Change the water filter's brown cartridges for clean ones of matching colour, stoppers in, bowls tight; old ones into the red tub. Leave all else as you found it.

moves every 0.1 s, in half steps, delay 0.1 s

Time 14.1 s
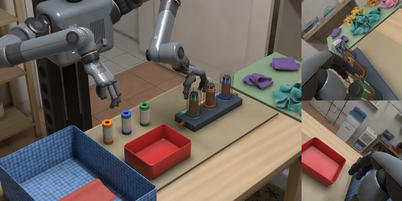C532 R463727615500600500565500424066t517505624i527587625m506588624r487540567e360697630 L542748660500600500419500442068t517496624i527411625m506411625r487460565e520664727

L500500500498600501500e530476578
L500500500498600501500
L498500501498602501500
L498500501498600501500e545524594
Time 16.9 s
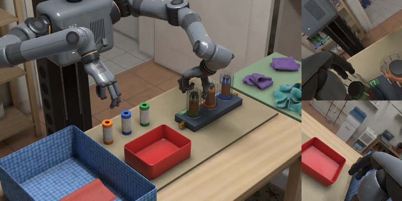C532 R463727615500600500565500424066t517505624i527587625m506588624r487540567e360697630 L543748660499600500579500439068t517495623i527411625m506411625r487460567e528694722

Lt500498500
L500502500502496499500t500494500i500505500m500505500
L498504501502494499500
L498504501500492500500t500494500i500505500m500505500
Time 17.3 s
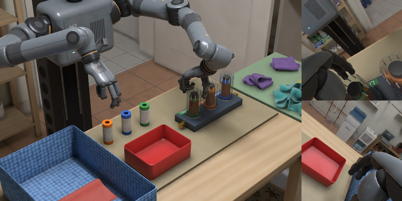C532 R463727615500600500565500424066t517505624i527587625m506588624r487540567e360697630 L543749660500600501580500440062t517492623i527414625m506414625r487460567e528694722

L499504503500494500500t500495500i500505500m500505500
L500502504500494500500t500496500i500505500m500505500
L501502502500494500500t500501500i500505500m500505500
L500500500500496500500t500499500i500501500m500501500
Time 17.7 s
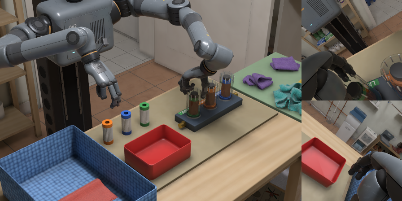C532 R463727615500600500565500424066t517505624i527587625m506588624r487540567e360697630 L543749660500600501583500444053t517489623i527419625m506419625r487460567e529694724

L500500500500496500500t501491500i500503500m500504499r500500499
L503500501500482500500t502482498i500507499m500507498r500500497e506492515
L501500502500462500500t502477497i499510499m500510498
L501500502500436500500t502479497m500510498r500500497
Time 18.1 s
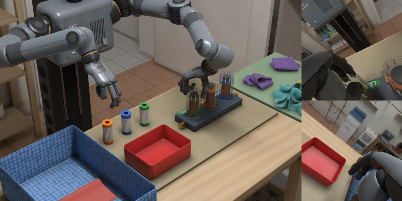C532 R463727615500600500565500424066t517505624i527587625m506588624r487540567e360697630 L543749660501600501588500453051t516487623i527420625m506419625r487460565e530694725

L501500502500410500500t502478497i499511499m500512498r500500497e541486574
L501500502500396500500r500500497
L501498502498392501500r500500497e538472605
L502500499498392501500
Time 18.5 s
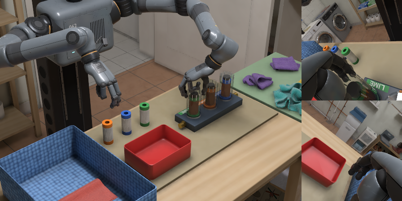C532 R463727615500600500565500424066t517505624i527587625m506588624r487540567e360697630 L543749661500600501598499519050t516486624i527420625m506419625r487460561e538691739

L502500499498392501500m500512497r500499497e513460602
L503500501498398501500
L503500501499406498500
L504500500499414498500i499512498r500499499e487450550
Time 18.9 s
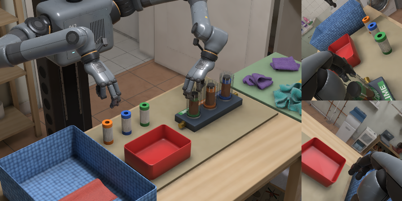C532 R463727615500600500565500424066t517505624i527587625m506588624r487540567e360697630 L542749661499600501556500583050t517486624i527420625m506419625r487459558e541683761

L503500501500426500500e481444529
L503500501500434500500
L504500500499438498500
L503500503499438498500
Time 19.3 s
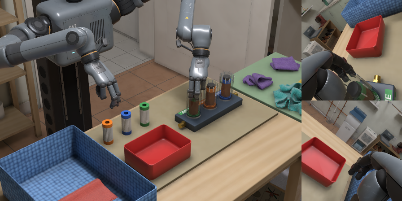C532 R463727615500600500565500424066t517505624i527587625m506588624r487540567e360697630 L542749660499600501510499600050t517486624i527420624m506419625r487458557e538672768

L501500504500438500500e504506509
L503500501499436498500e514532508
L503500503499426498500
R501498502 L503500503499410498500
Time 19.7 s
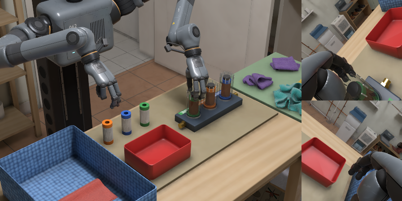C532 R463727615500600500565500424066t517505624i527587625m506588624r487540567e360697630 L542749660499600500457500590050t517486624i527420624m506419624r487458557e538672769

L503500501501398497500
L503500503502392499500e488488419
L505500502502392499500
L505500502501392497500
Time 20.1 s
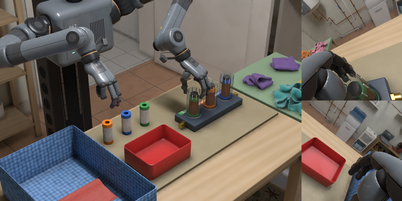C532 R463727615500600500565500424066t517505624i527587625m506588624r487540567e360697630 L542749660499600499410499544050t518486624i527420624m506420624r487458557e537672758

L503500503501392497500e471500406
L503500503502394499500e461496410
L503498503502394499500
L501498504502392499500e462516424
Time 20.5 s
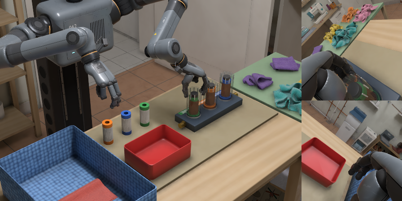C532 R463727615500600500565500424066t517505624i527587625m506588624r487540567e360697630 L543749660500600499410499456050t518487624i527421624m506421624r487458557e531672737

L501498504502400499500e454502430
L501498504502416499500e447488441
L501496504501440497500e456488457
L501496502501472497500
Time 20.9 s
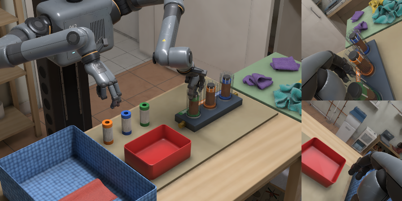C532 R464727615500600500565500424066t517505624i527587625m506588624r487540567e360697630 L543748660500600500460500408050t517487624i526421624m506421624r487458557e522672722

R499498503 L501496502500494500500
hold
hold
Lt500486498i500506500m500506499r500499500e494494496
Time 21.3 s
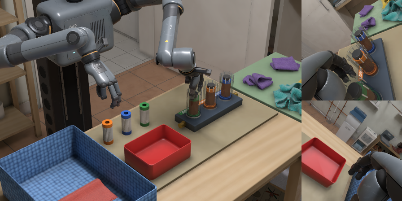C532 R464727615500600500565500424066t517505624i527587625m506588624r487540567e360697630 L543748660500600499466500406050t517487624i526421624m506421624r487458557e519672720

L501494502t500498500i500501500m500501500r500499500
Lt500501500i500499500m500499500r500501500e490490495
L501492502500504500500t500501500i500499500m500499500r500501500
L498494501500522500500t500501500i500498500m500498500e494480507
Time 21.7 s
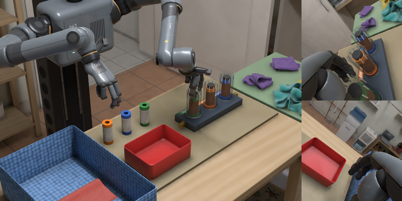C532 R464727615500600500565500424066t517505624i527587625m506588624r487540567e360697630 L543748660500600500466500406054t517490624i527420625m506419625r487458557e518671719

L501498502500544500500t500502500i500497500m500497500
L501500502500570500500t500506500i501493500m500493500r500501503
L501500502500590500500i501493500r500501505
L498500501500598500500t500503500r500501505
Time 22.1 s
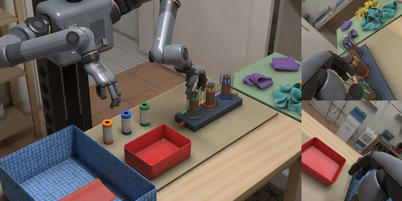C532 R463727615500600500565500424066t517505624i527587625m506588624r487540567e360697630 L543747660500600500431500427063t517494624i527415625m506414625r487459559e518665723

L498500501498600501500r500500506
L498500501498600501500m500499500
R500500500 L498500501498600501500r500500503
L498500501498600501500t500499500
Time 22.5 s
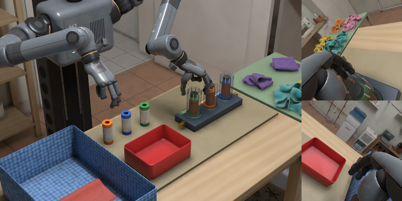C532 R463727615500600500565500424066t517505624i527587625m506588624r487540567e360697630 L543747660500600500400500495068t517496624i527412625m506412625r487459565e525659739

L500500500498600501500r500500501
L500500500499600503500e540536592
L502500499499598503500
L504500500498592501500
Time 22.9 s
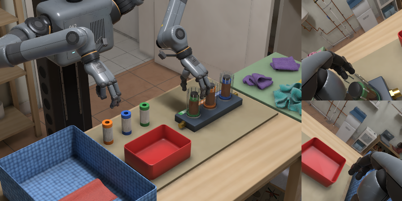C532 R463727615500600500565500424066t517505624i527587625m506588624r487540567e359697630 L542748660499600500425499566067t517495624i527412625m506411625r487460567e533663758

L504500500498586501500
L502500499498578501500
L504500499498568501500
L506498498500562500500e509518501
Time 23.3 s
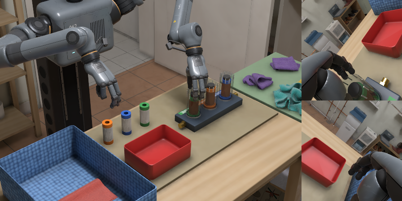C532 R463727615500600500565500424066t517505624i527587625m506588624r487540567e360697630 L542748660500600500479500598067t517495624i527412625m506411625r487459567e535666768

L504500499500562500500e522546502
L502500499500566500500e530570499
R503500501 L503500501500570500500e526572490
L501500504500578500500
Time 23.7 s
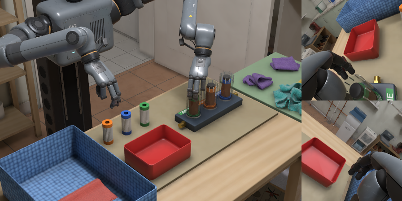C532 R463727615500600500565500424066t517505624i527587625m506588624r487540567e359697630 L543748660500600500527500596067t517495624i527412625m506411625r487459567e539675768

L498500501500592500500
L497500499500600500500
L499500496500602500500
R497500499 L499500496502602499500e481530394
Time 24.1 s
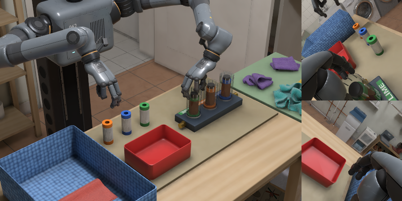C532 R464727615500600500565500424066t517505624i527587625m506588624r487540567e360697630 L543748660499600500582501557067t517495624i527412625m506411625r487459567e542688758

L499502498502602499500
R498500501 L499500498501602497500e458512392
L500500500501602497500
L500498500501592497500e451502418
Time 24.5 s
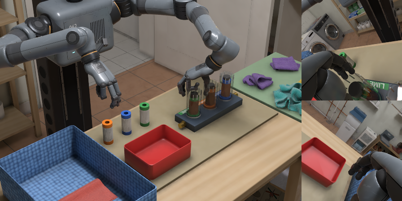C532 R463727615500600500565500424066t517505624i527587625m506588624r487540567e359697630 L543748660499600500599501484067t517495624i527412625m506411625r487459567e536693735

L500498500503576497500
R501498502 L503496501502552495500e471492464
hold
hold
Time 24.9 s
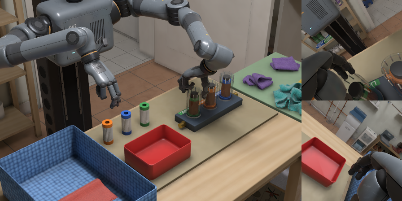C532 R463727615500600500565500424066t517505624i527587625m506588624r487540567e360697630 L543748660499600500580501440067t517495624i527412625m506411625r487459567e528694722

hold
hold
L499502498499498498500t500496500i499506500m500505500
L498502501497496499500
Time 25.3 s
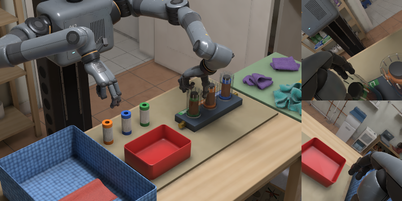C532 R463727615500600500565500424066t517505624i527587625m506588624r487540567e360697630 L543748660500600501580500440067t517495624i527412625m506412625r487459567e528693722

L499502503500494500500t500496500i499505500m500505500
L499502503500494500500t500496500i500505500m500505500
R500500500 L498502501500496500500t500496500i500505500m500505500
L500500500500496500500t500496500i500505500m500505500
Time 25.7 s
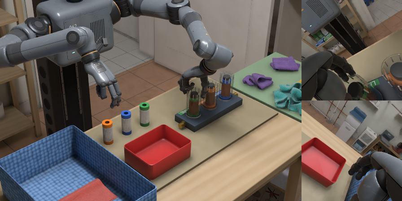C532 R463727615500600500565500424066t517505624i527587625m506588624r487540567e360697630 L542748660501600500582500442056t517490624i527418625m506418625r487459567e529693723

L500498500500494500500t500497500i500501500m500502500
L502498499500490500500t501489499i500505500m500505499r500500498
R500500500 L502500499500474500500t502481498i499509499m500509498r500500497
L500500500500454500500t502479497i499511499m500510497r500500497
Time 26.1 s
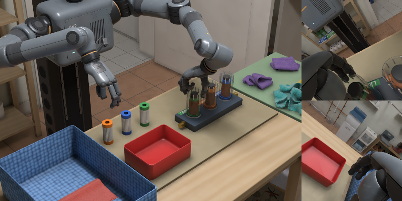C532 R463727615500600500565500424066t517505624i527587625m506588624r487540567e360697630 L542748660501600500586500449052t517488624i527420625m506420625r487459565e530693724

L500498500498426501500t502478497i499513498m500513497r500500497e535484557
L500498500498404501500r500500497
L500498500500394500500r500500497
L502498499500392500500r500500497e532470606
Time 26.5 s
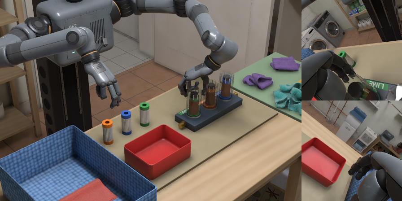C532 R463727615500600500565500424066t517505624i527587625m506588624r487540567e360697630 L542749660501600501600499506050t517487624i526421625m506420625r487459561e536691736

L502498499498392501500
L502498499498394501500r500499497e509456597
L503498501498400501500
R502500499 L503498501499406498500
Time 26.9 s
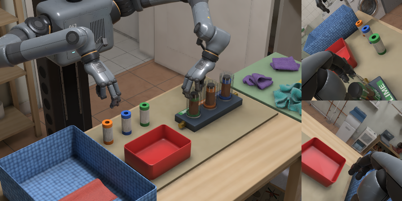C532 R463727615500600500565500424066t517505624i527587625m506588624r487540567e359697630 L542748660500600501565499576050t517487624i526421625m506421625r487459558e541683758

L503498501499416498500t501478496r500499499e484450542
L503498501497428499500e479444523
R501500502 L503498501499436498500
L503500501500440500500
